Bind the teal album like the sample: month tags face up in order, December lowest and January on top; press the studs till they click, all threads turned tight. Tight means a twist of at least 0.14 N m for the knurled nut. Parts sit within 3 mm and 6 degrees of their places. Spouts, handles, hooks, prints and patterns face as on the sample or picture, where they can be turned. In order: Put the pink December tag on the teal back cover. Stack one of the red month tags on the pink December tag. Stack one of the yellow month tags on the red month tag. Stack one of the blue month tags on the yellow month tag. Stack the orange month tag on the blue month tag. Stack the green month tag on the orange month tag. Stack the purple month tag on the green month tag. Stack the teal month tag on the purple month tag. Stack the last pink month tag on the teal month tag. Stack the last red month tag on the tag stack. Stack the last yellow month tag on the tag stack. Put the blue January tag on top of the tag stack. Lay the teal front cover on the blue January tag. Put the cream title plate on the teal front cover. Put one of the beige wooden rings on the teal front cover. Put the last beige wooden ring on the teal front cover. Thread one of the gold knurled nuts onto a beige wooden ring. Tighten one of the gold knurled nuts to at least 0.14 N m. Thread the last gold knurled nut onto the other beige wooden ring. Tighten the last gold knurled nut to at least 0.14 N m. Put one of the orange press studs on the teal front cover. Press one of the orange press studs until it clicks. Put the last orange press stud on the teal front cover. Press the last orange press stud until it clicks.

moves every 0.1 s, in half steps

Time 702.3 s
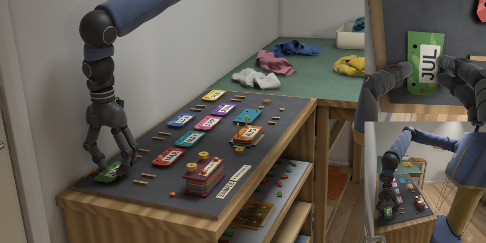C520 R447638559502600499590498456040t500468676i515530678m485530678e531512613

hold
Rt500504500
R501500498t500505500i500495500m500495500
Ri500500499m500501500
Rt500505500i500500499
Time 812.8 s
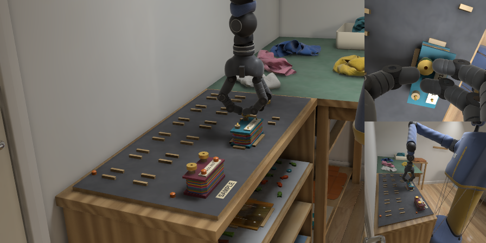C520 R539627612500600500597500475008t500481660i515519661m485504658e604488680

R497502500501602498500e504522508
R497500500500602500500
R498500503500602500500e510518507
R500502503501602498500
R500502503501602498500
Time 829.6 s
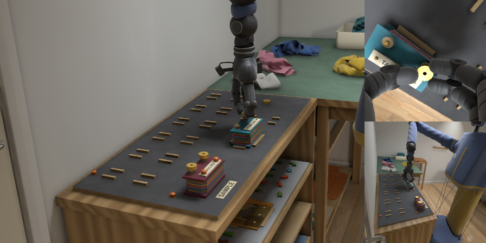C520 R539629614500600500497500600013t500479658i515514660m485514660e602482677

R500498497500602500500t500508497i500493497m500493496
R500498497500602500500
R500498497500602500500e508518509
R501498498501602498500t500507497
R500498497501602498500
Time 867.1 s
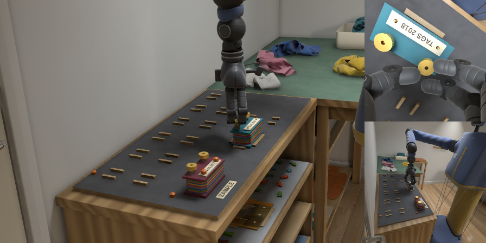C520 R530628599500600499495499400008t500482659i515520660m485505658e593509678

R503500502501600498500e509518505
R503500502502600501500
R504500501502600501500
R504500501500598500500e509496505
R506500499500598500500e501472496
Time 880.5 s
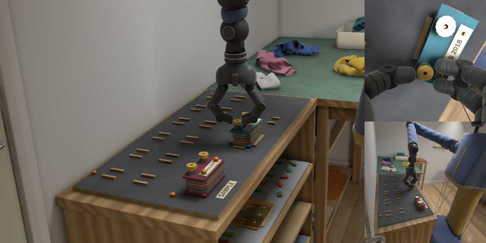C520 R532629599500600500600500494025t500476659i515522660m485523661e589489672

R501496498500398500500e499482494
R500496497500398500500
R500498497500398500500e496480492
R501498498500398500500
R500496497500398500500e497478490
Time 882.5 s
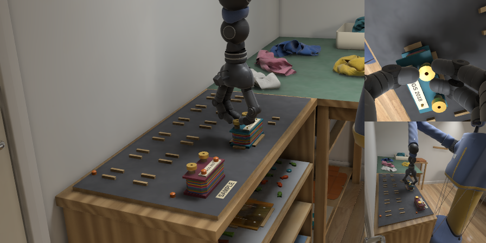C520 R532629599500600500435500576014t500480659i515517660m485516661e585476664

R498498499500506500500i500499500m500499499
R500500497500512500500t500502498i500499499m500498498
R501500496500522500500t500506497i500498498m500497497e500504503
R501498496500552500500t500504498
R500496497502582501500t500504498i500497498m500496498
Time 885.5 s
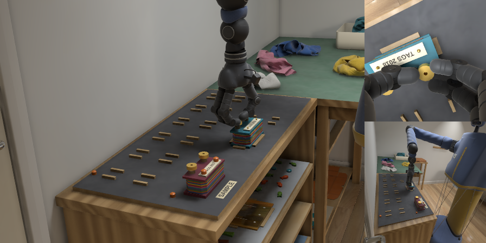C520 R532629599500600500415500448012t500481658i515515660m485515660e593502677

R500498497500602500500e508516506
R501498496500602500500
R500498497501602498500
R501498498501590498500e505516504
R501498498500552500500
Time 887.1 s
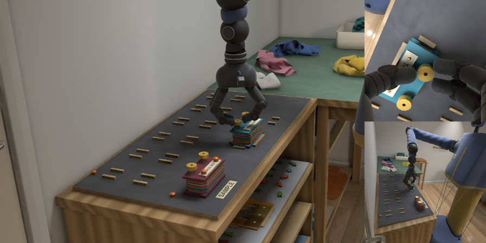C520 R532629599500600500401500490022t500476658i515521660m485521660e593505678

R501496498500404500500i500503500e501482498
R501498498500402500500t500500501
R500496497500400500500e500484497
R500498497500398500500
R500498497500398500500e498484496
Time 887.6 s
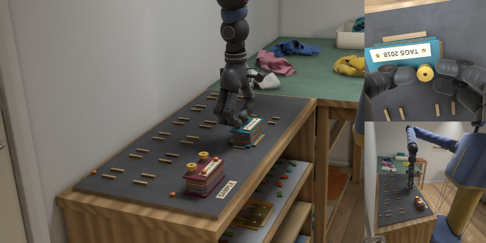C520 R532629599500600500446500416024t500476659i515523660m485522660e592500676

R500498497500398500500
R500496497500398500500e498482496
R501498498500398500500
R501498498500398500500e500486497
R500498497500398500500
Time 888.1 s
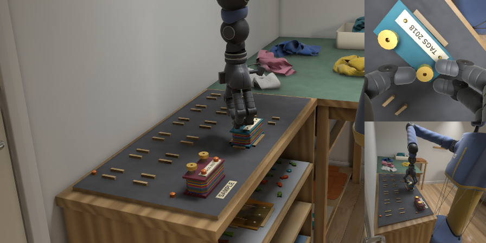C520 R532629599500600500535500406024t500476659i515523660m485522660e591496675

R500496497500398500500e496480492
R500498497500398500500
R500496497500398500500
R501496498500398500500e498482493
R501498498500398500500
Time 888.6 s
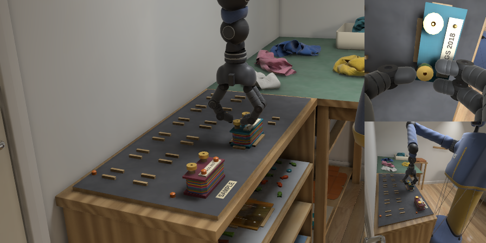C520 R532629599500600500596500471024t500476659i515523660m485523660e589491672

R501498496500398500500
R501498496500398500500e498484493
R500496497500398500500
R500496497500398500500e499482494
R501498498498398499500
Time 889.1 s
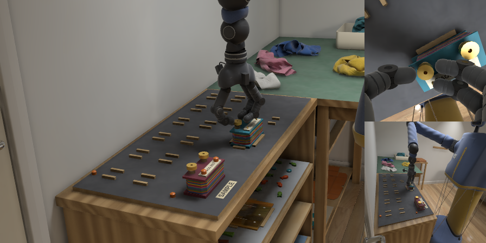C520 R532629599500600500581500559024t500476659i515523660m485523660e588486670

R501498498500398500500e499484494
R500498497500398500500e498480493
R500498497500398500500
R500498497500398500500e496480489
R500496497500398500500
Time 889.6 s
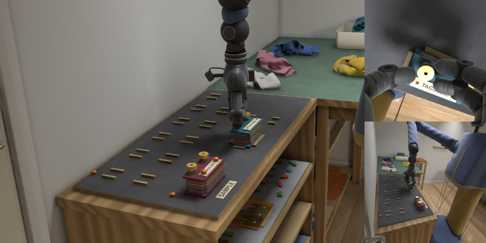C520 R532629599500600500502500600024t500476659i515523660m485523660e586480667

R500496497500398500500
R500498497498398499500e498484493
R501498498498404499500
R501498498500438500500
hold
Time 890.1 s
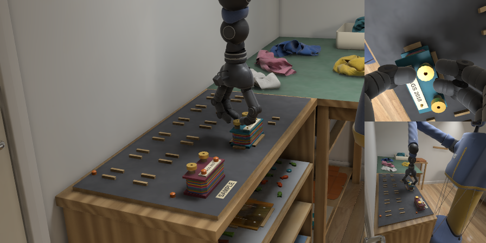C520 R532629599500600500434500575024t500476659i515523660m485523660e585475664

R500498497500496500500
hold
hold
Rt500505500i500496500m500496500
R502498497500502500500i500495500m500495500
Rt500505500m500495500
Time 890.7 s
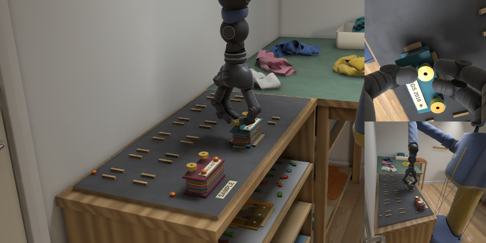C520 R532629599500600500434500575020t500478659i515521660m485521660e585476664

R501498498500504500500t500499500i500495500m500495500
Ri500495500m500495500
R498498499500506500500i500500501m500495500
R500498497500512500500i500499500m500499500
R501498496502522501500t500504499i500498499m500499499
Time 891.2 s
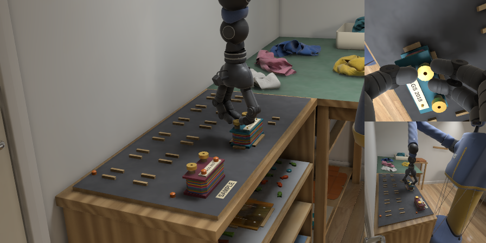C520 R532629599500600499439500579015t500478659i515516660m485515661e586476665

R501498496502552501500t500504498e502508504
R501498496500582500500t500504498i500497498m500497498
R501498498500598500500t500503499i500496498m500496498
R501498498500602500500t500503499m500495497e507526513
R501498498501602498500t500504499i500496498
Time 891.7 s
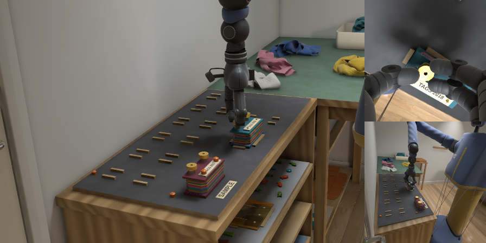C520 R532629599500600500503500600012t500481658i515515660m485515660e587480667

R501498498501602498500m500495498
R502498497502602501500t500505498i500495498m500494497e507524513
R502498497502602501500
R502498497500602500500t500506498i500494497
R501500498501602498500m500493497e504520508
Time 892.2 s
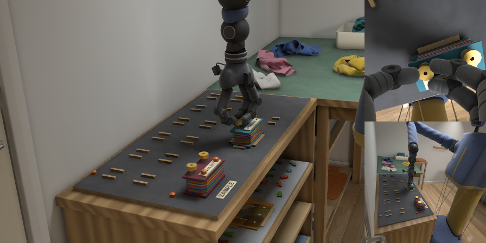C520 R532629599500600500576500565012t500481658i515515660m485515660e589486671

R501500498501600498500
R501498498503600500500
R501498498502602501500e509524512
R501500496500602500500
R501500496500602500500e505522509
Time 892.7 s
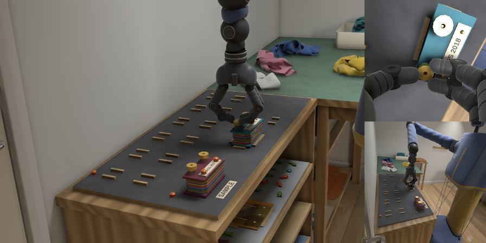C520 R532629599500600500596500471012t500481658i515515660m485515661e590490672

R501500496501602498500
R501500496501602498500
R502498497500602500500e510522510
R502498497500602500500
R501500496500602500500
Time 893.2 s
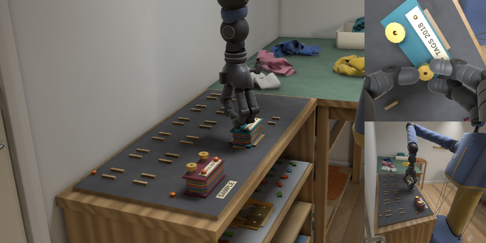C520 R532629599500600500535500406012t500481658i515515660m485515661e591495675

R500500497501600498500e505522509
R500498497501600498500
R500500497503602500500e504516505
R500500497502602501500
R500498497500602500500
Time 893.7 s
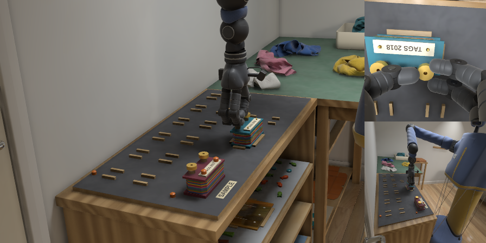C520 R532629599500600500447500415012t500481658i515515660m485515661e592500676

R501498498500602500500e511522511
R501500498500602500500
R500500497502602501500e505516504
R501498496500602500500
R501498496501602498500
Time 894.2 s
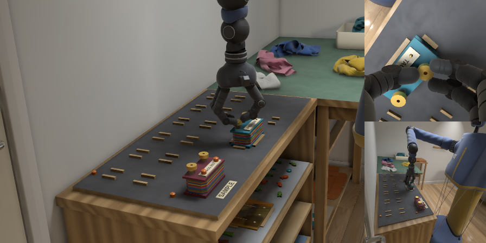C520 R532629599500600500400500491012t500481658i515515660m485515661e594504678

R500500497501590498500e502516504
R500500497500552500500m500493495
hold
R501498498500502500500
hold
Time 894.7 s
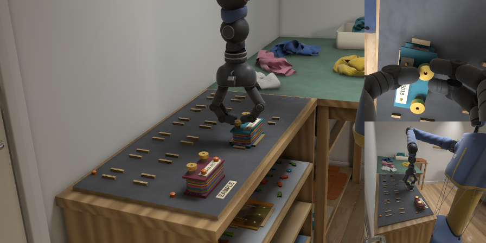C520 R532629599500600499405500532012t500481658i515515660m485515661e594506678

hold
R501498496502498501500t500504498i500496498m500495497
R501500496502496501500t500501500i500499500m500499500
R500500497500490500500t500499500i500501500m500501500
R500500497500480500500t500497500i500503500m500503500
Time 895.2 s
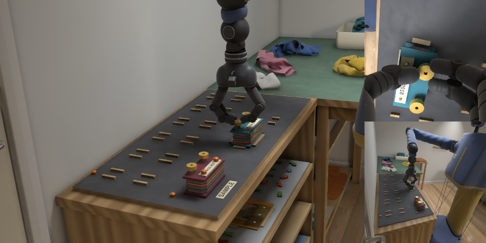C520 R532629599500600500404500529012t500481658i515515660m485515661e594506678

R500500497500450500500t500496500i500504500m500504500
R500498497500420500500t500494500i500507500m500507500e502490501
R500496497500404500500t500497500
R501496496500402500500t500499500e498484496
R502498497500402500500
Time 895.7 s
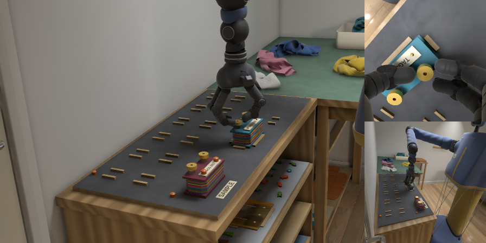C520 R532629599500600500404500472024t500475658i515522660m485522661e593503677

R501496498500402500500t500501500e501484498
R500498497500402500500m500500499
R500498497500402500500e498484496
R500498497498402499500
R500496497500402500500e500482497
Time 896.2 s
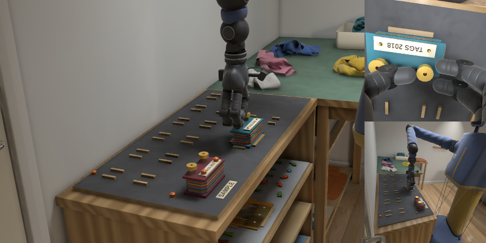C520 R532629599500600500470500405024t500476658i515523660m485522660e592499676

R501498498500402500500
R501498498500402500500e500486497
R500498497500402500500
R500496497500402500500e496480492
R500498497500402500500
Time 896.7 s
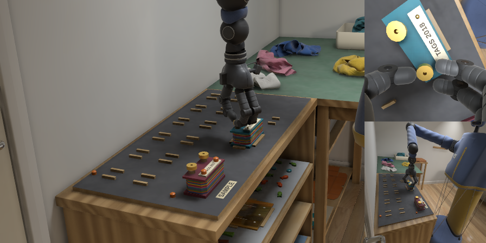C520 R532629599500600500555500416024t500476658i515523660m485522660e590494674

R500498497500426500500
R500498497500464500500
hold
hold
R501496498500502500500t500505500i500495499m500495500
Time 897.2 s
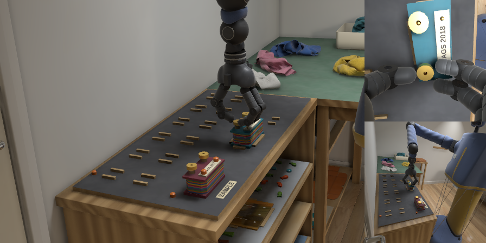C520 R532629599500600500579500439024t500476658i515523660m485522660e590493673

hold
R501498498500502500500i500495500
R502498497500504500500t500498500i500495500m500495500
R502498497500504500500i500495500m500495500
R502498497500506500500i500495500m500495500
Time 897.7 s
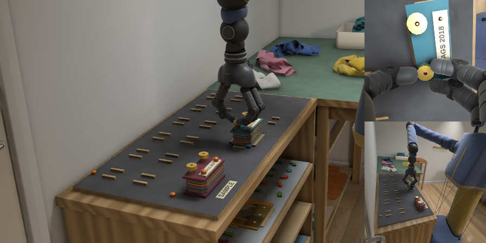C520 R532629599500600500578500437015t500478658i515515660m485516660e590493673

R501498498500512500500i500495500m500501500
R500498500500522500500i500495500m500501500e505504504
R498498499500552500500i500495500
R500498497502582501500t500502500i500499500m500499500e505516506
R500500497503598500500t500506498i500498498m500495498
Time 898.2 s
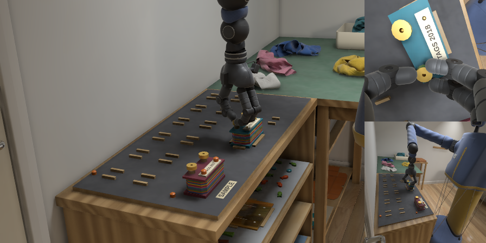C520 R532629599500600500550500413013t500477659i515509660m485516661e591494674

R500498497501602498500t500510496i500496497m500492496e504518505
R500498497500602500500t500511495i500493496m500490495
R500498497500598500500
R500498497500578500500t500511495i500492496m500488494e507518508
R501500498500558500500m500487494
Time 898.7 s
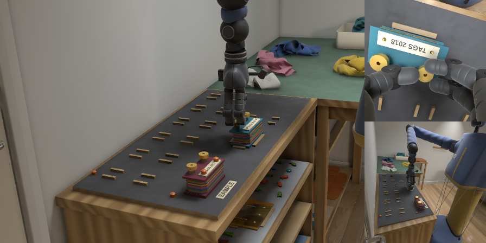C520 R532629599500600499468499405009t500481658i515507658m485517661e592499676

R500500497502546501500t500511494m500486493
R501500498501544498500t500511494i500497499m500485493
R500500497501544498500
R500500500500544500500i500499500m500485492e504506501
R501500498500544500500
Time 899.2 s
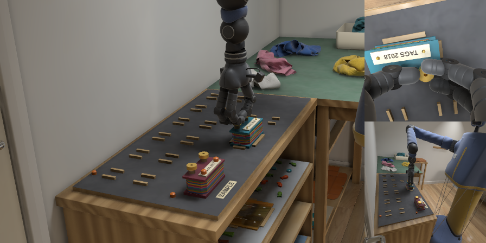C520 R532629599500600499433500426007t500481658i515504657m485518662e593501677

R501500498500544500500
R501500498501544498500
R500500500501544498500
R500500500501544498500
R501500498502544501500i500500501m500484491e503506502
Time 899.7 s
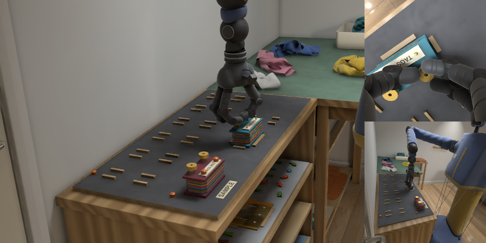C520 R532629599500600499409500458007t500482658i515504658m485518662e593503677

R501500498502544501500
R503500500500544500500
R503500500500544500500
R503500500501544498500
R502500501501544498500
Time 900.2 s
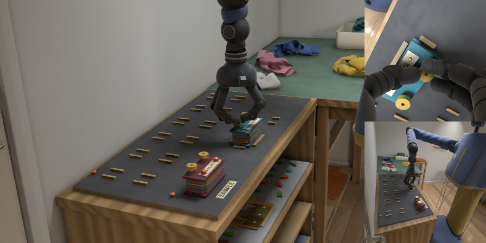C520 R532629599499600500400499493007t500482658i515504658m485518662e593505678

R502500501500544500500e508508506
R503500500500544500500
R504500501500540500500
R503502500501526498500i500501501m500483490
hold
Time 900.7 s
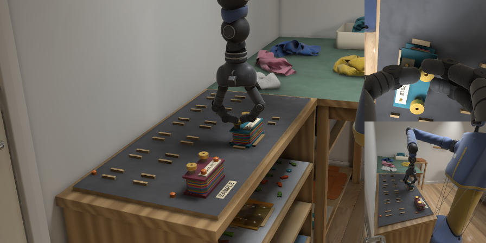C520 R532629598499600500405499531007t500482658i515504658m485518662e594506678

hold
R503500502i500502502m500484491
R501498498500500500500
hold
hold
hold
